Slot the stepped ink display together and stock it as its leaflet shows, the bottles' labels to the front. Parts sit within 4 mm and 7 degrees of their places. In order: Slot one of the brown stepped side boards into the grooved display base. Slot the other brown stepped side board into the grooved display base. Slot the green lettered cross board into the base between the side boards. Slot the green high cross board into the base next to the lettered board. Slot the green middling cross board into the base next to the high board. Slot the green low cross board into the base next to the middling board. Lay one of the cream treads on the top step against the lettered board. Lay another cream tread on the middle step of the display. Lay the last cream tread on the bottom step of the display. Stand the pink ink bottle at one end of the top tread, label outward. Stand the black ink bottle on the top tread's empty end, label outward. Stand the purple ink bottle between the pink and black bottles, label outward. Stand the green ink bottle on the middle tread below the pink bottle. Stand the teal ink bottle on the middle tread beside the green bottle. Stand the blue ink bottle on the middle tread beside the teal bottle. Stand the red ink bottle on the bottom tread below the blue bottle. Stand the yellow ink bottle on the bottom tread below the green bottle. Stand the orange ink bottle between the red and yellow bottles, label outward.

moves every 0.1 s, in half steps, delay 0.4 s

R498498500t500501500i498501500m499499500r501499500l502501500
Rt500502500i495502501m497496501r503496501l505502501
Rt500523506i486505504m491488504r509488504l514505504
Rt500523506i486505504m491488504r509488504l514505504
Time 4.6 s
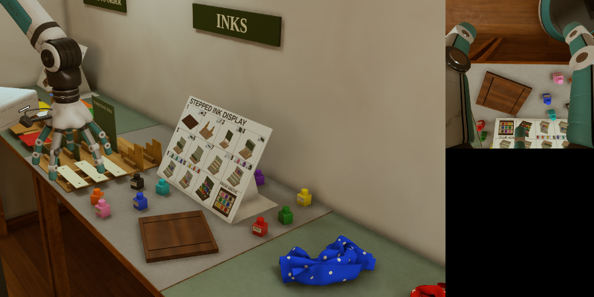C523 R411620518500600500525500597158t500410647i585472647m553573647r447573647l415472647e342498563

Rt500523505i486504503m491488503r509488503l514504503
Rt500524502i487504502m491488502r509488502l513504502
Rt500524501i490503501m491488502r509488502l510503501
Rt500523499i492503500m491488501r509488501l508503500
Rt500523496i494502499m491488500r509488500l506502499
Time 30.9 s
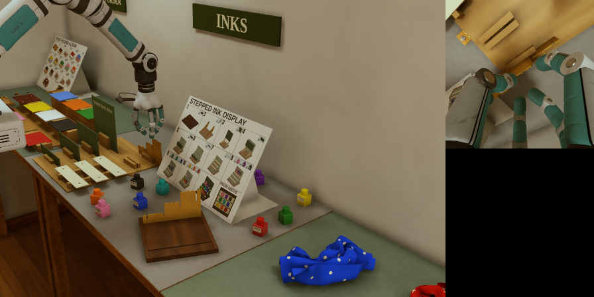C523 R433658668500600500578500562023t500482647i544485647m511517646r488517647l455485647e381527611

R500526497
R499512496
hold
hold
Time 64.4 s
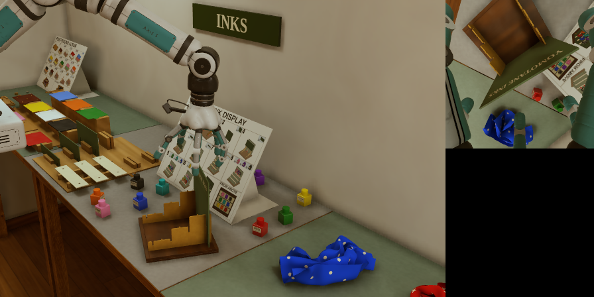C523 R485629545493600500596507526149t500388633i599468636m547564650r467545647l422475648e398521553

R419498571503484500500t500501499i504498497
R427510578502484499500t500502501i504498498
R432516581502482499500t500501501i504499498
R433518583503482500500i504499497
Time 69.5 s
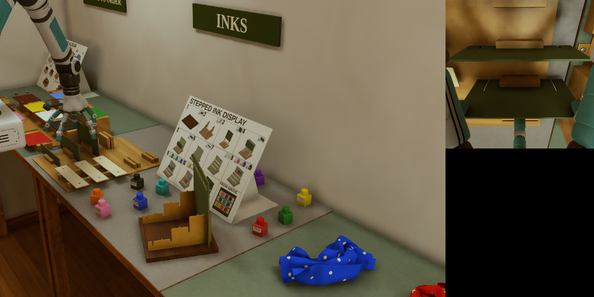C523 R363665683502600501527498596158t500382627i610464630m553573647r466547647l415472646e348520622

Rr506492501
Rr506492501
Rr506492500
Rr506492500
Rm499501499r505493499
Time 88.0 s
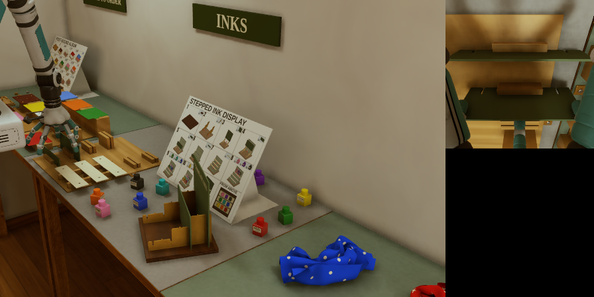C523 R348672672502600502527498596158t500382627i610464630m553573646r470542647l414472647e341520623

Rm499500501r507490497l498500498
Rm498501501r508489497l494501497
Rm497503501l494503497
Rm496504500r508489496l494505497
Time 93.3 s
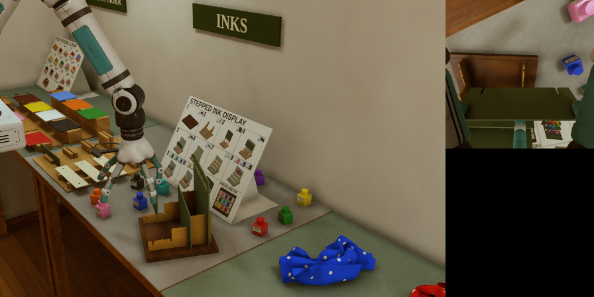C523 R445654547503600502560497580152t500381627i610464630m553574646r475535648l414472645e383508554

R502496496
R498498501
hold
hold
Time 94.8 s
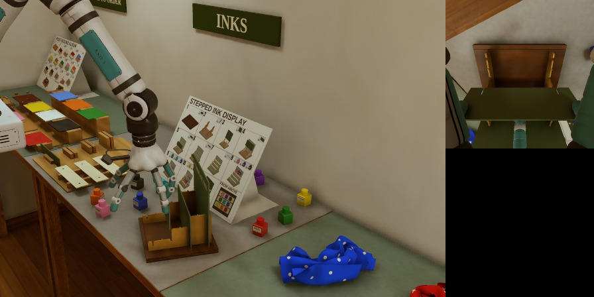C523 R453653536504600501563497578152t500381627i610464630m553574646r475535648l414472645e388512548

R498530501
R500528500
R501524502
R503520500
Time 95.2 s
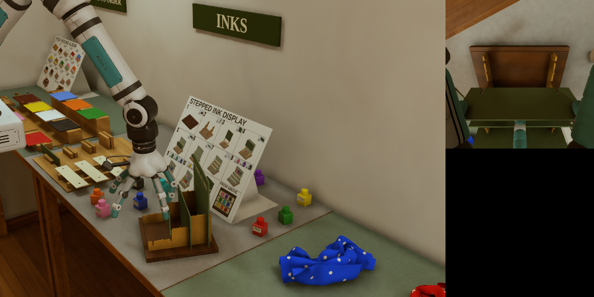C523 R453658536504600502563496578152t500381627i610464630m553574646r475535648l414472645e390514547

R503518500500500497500
R500518500
R498516501500500497500
R498514501
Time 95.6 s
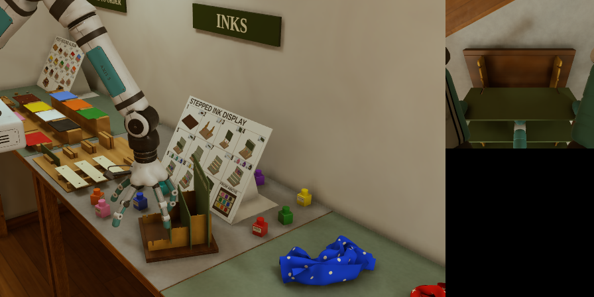C523 R454665536504600502563496578152t500381627i610464630m553574646r475535648l414472645e394518547

R497514500500500500500
R499512498498500501500
R497506500
hold
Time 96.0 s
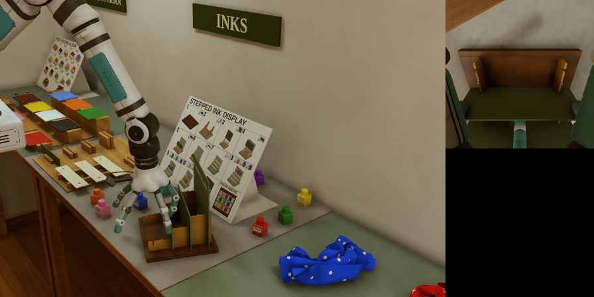C523 R454669536506600502563495578152t500381627i610464630m553574646r475535648l414472645e396520546

R497500500
hold
Rm500499502r495506500l503500502
Rm498496503r494508500l505501503
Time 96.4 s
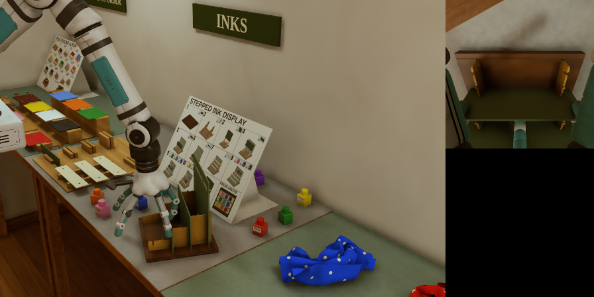C523 R454671536505600501563496578153t500381627i610464630m553574646r475535648l414473645e398522546

Rm498495503r493509500l505500503
R498500501501500502500m499497502r496505500l501500502
Rm500501500r500500499l498499500
Rm501502499l497499499
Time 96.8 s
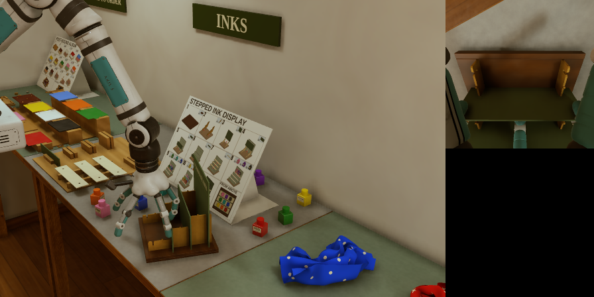C523 R454671536505600501563496578155t500381627i610464630m553574646r473538648l415473646e398522546

Rm501502498r501498499l498500498
hold
Rl499500499
hold
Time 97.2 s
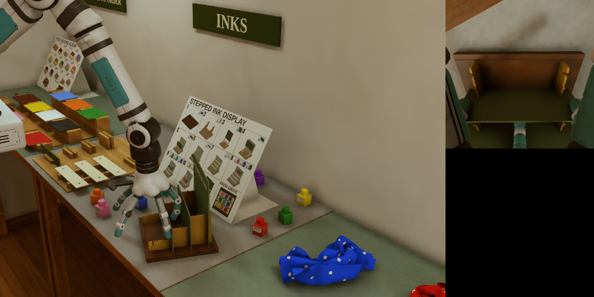C523 R454671536504600502563496578157t500381627i610464630m552571648r469543647l416472648e398523546

hold
R496486498
R493472498
R493454498
R494444499
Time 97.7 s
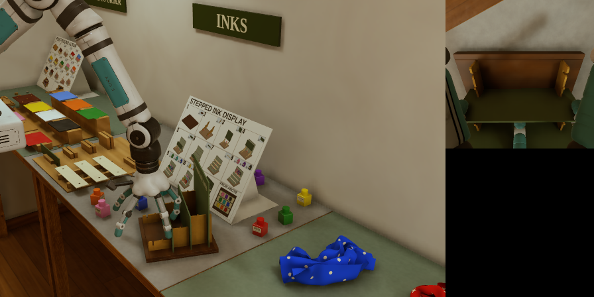C523 R454671536504600502563496578157t500381627i610464630m553573647r470542647l415472647e398522546

R497450500
R498464501
R498482501
hold
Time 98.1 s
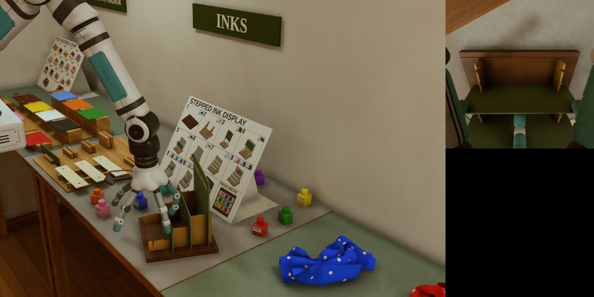C523 R454666536505600502563496578157t500381627i610464630m553573646r470542647l415472646e395519546

hold
hold
hold
Rr497505500
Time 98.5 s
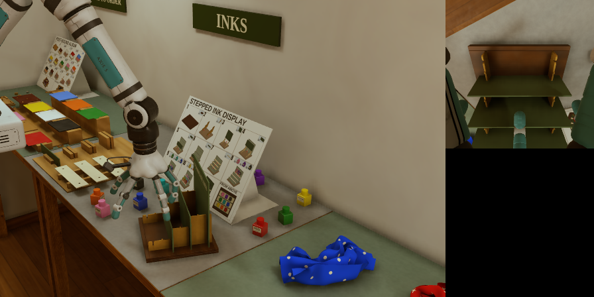C523 R454658536505600502563496578157t500381627i610464630m553573646r470542647l415472646e391514547

hold
Rr497504500
hold
hold
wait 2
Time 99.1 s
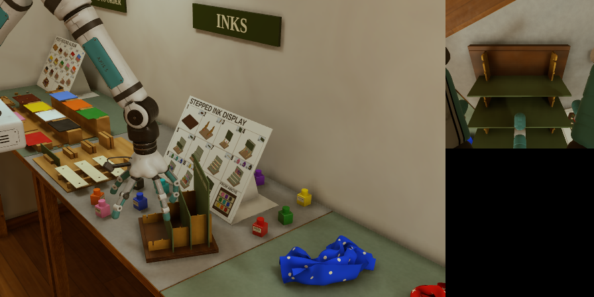C523 R454658536504600502563496578158t500381627i610464630m553573646r468545647l415472646e391514547

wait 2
R492486506
R486476514
R476478530500498500500
R467486545500496500500
R461494553500494500500
R459500554
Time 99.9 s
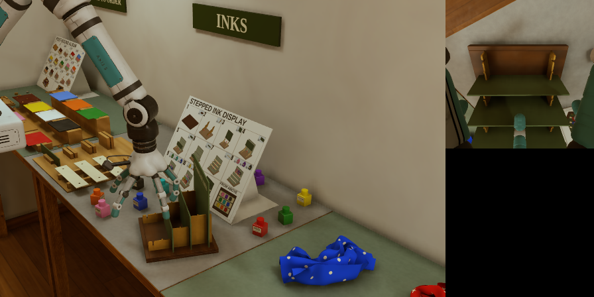C523 R453657537505600502563496578158t500382627i610464630m553573646r467546647l415472646e390514548

R456504560500496500500
R451506566500494500500
R442506578500492500500
R436508586500492500500
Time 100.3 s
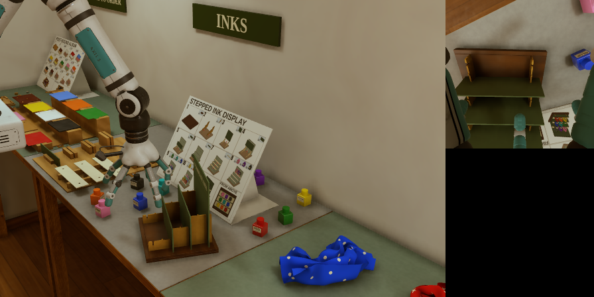C523 R446654547504600502560496580158t500382627i610464630m553573646r467546647l415472646e385509552

R433508588500492500500
R433508588501492502500
R434508590501492502500
R434510590501492502500
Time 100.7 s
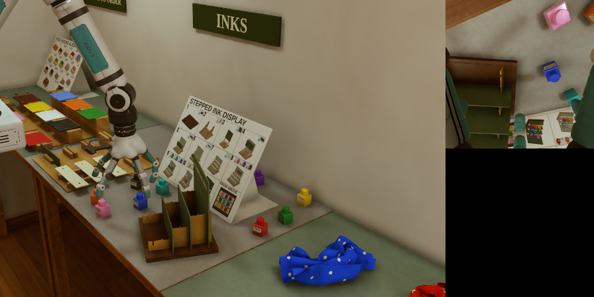C523 R435656563505600501557496582158t500382627i610464630m553573646r467546647l415472646e381506559

R434508590501492502500
R433508588503492500500
R430508585503492500500
R428508582501492502500
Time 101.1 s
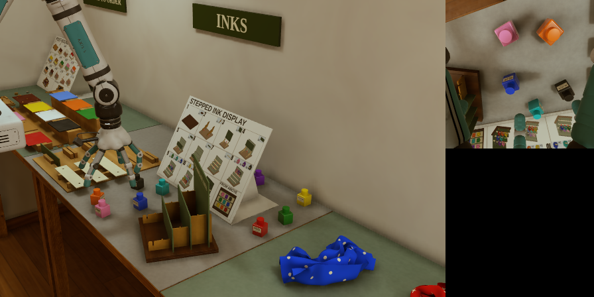C523 R420658582504600501552497585158t500382627i610464630m553573646r467546647l415472646e376504569

R422508579501492502500
R417510576501492502500
R416508571503494500500
R415508570501494502500
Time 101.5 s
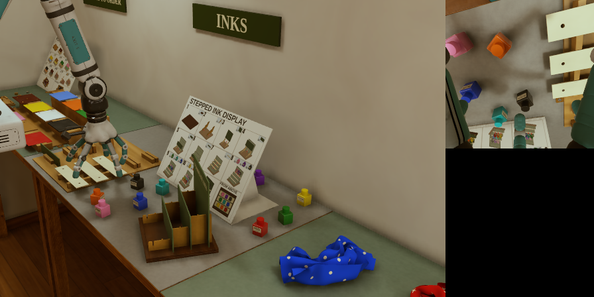C523 R406660602504600501547497588158t500382627i610464630m553573646r467546647l415472646e371503580

R414508568501492502500
R412508569501492502500
R411508568501492502500
R412508567501492502500
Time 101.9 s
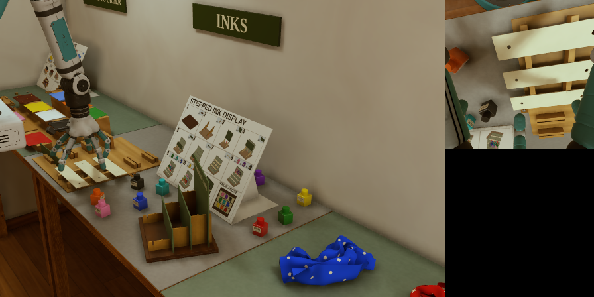C523 R388662618504600502542497591158t500382627i610464630m553573646r467546647l415472646e364504590

R414508568501492502500
R414510568501492502500
R412510569501492502500
R414508568501494502500
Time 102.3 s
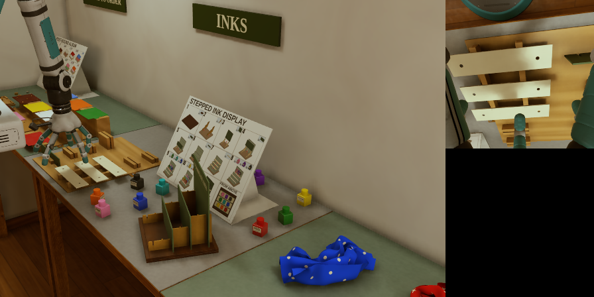C523 R368664633504600501537497593158t500382627i610464630m553573646r467546647l415472646e354505601

R417506566501494502500
R424506559501494502500
R443506544501494502500
R464502529
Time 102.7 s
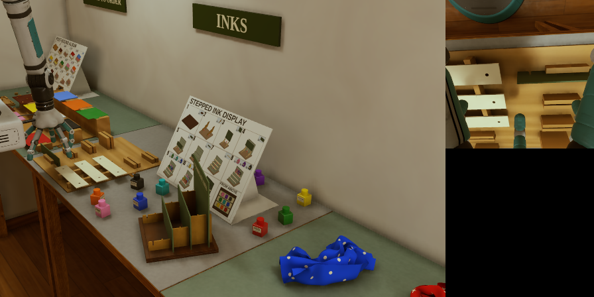C523 R349667648504600502531497595158t500382627i610464630m553573646r467546647l415472646e343509610

R485500513
hold
hold
R500498497
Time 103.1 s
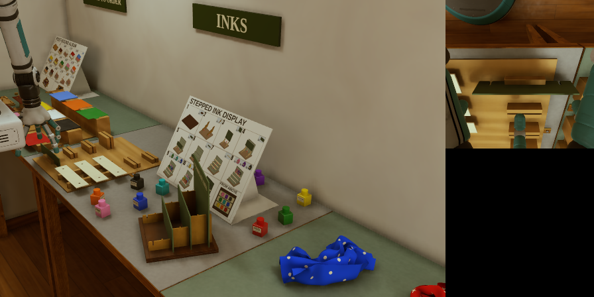C523 R335668660504600502527497596158t500382627i610464630m553573646r467546647l415472646e333512616

hold
hold
R502498496
hold
R502498496
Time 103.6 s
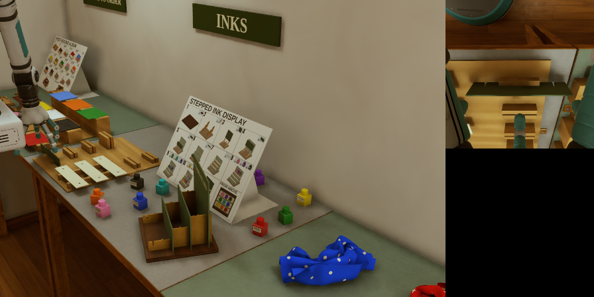C523 R333668661503600502527497596158t500382627i610464630m553573646r467546647l415472646e332513616

hold
hold
hold
R497508497
R495522494
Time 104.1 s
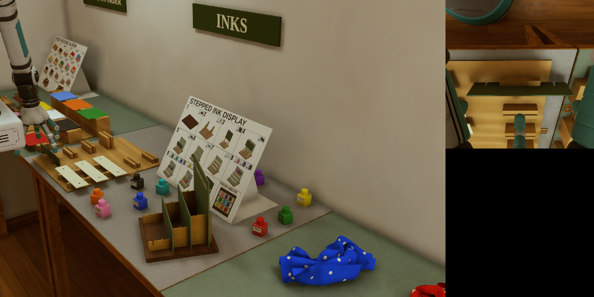C523 R334668660503600502527497596158t500382627i610464630m553573646r467546647l415472646e332513616

R496534495
R499542496
R502536499
R506524501
R506510501
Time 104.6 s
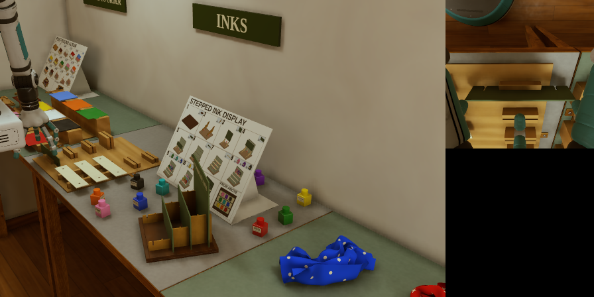C523 R333672660503600502527497596158t500382627i610464630m553573646r467546647l415472646e332514618

hold
Rm499500500
hold
Rr506491500
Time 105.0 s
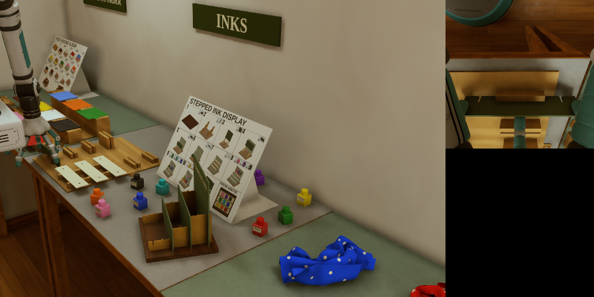C523 R334679660503600502527497596158t500382627i610464630m553573646r467546647l415472646e332520624

Rm499501501r506492501
Rm498502501r506492500
Rr506492500
Rr506492500
Rm499502499r506492500
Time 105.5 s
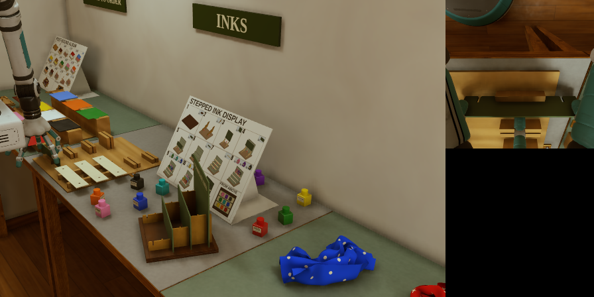C523 R334679660503600502527497596158t500382627i610464630m553572646r468545647l415472646e332520624

Rm501505497r506491499l499501500
Rl498502500
Rm501506497l497503500
Rm500506497l496504500
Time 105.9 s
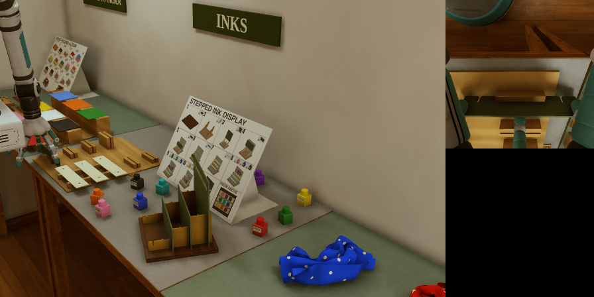C523 R334679660503600502527497596152t500381627i610464630m553573648r474536647l415472647e332520624

Rl496505499
Rm499505498l495506498
hold
R499496498
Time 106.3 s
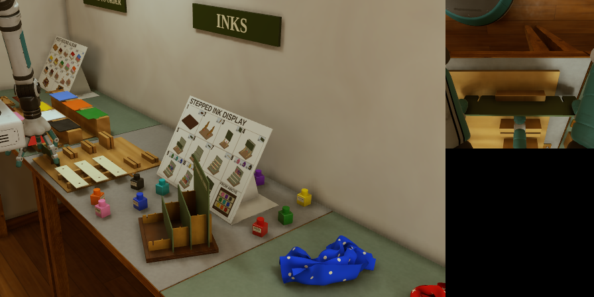C523 R334679660503600502527497596152t500381627i610464630m554573646r475534648l415471647e332520624

R499484498
R500472497
R500466497
R500468497
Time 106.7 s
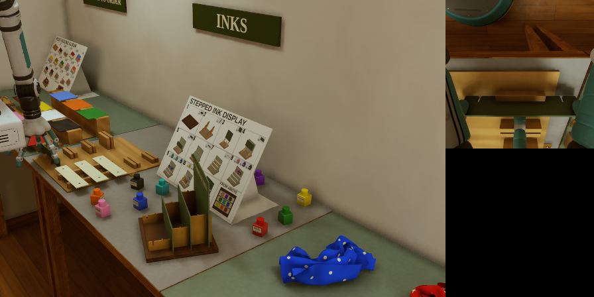C523 R334679660503600502527497596152t500381627i610464630m554573646r475535648l414473647e332520624

R500480497
R500492497
hold
hold
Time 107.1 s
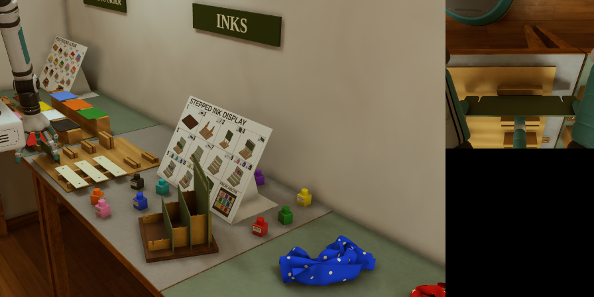C523 R334674660503600502527497596153t500381627i610464630m554573646r474535648l414473647e332517620

R505486493
R514476486
R528476474500502500500
R541480461500504500500
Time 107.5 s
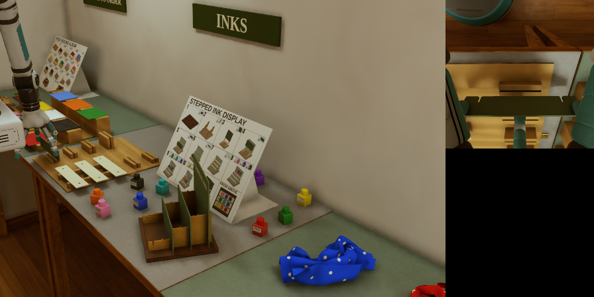C523 R334672660503600502527497596153t500381627i610464630m554573646r474535648l414473647e332515619

R547486456500504500500
R549490455500506500500
R553494451500506500500
R561496445500506500500
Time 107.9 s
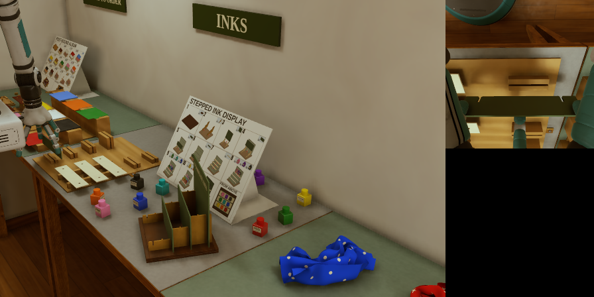C523 R338668656503600502528497596153t500381627i610464630m554573646r474535648l414473647e334512615

R571496435500506500500
R578496428500506497500
R581496426499508498500
R583494427499508498500
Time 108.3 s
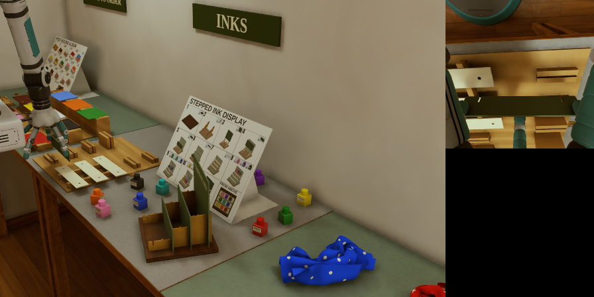C523 R349666647503600502532497595153t500381627i610464630m554573646r474535648l414474647e341508610

R583494427499508498500
R581496426499508498500
R583496424500508500500
R583494424500508500500
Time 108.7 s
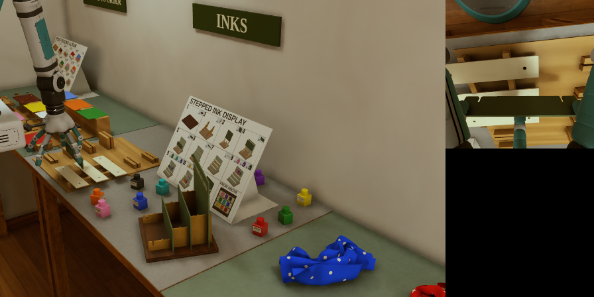C523 R367665632503600502537497593153t500381627i610464630m554573646r474535648l414474647e351506603

R580494421500508497500
R576496420500508497500
R573496415499508498500
R570496412499508498500
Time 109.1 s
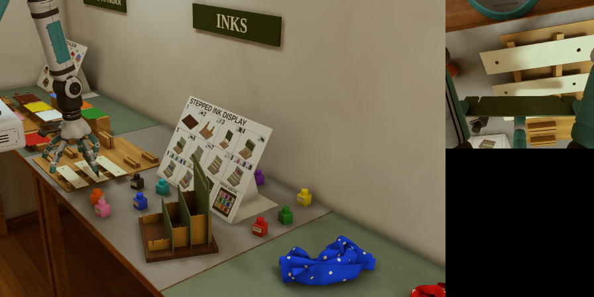C523 R384665616502600502542497591153t500381627i610464630m554573646r474535648l414474647e362505594

R565496408499508498500
R562496405499508498500
R559496405499508498500
R559496405497508500500
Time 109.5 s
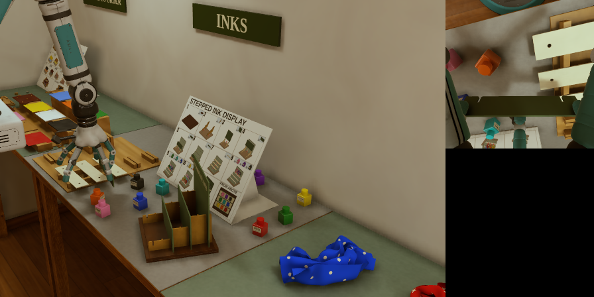C523 R401664599503600502548496588153t500381627i610464630m554573646r474535648l414474647e371505583

R559494405497508500500
R559494405499508498500
R558496403499508498500
R558496406499508498500
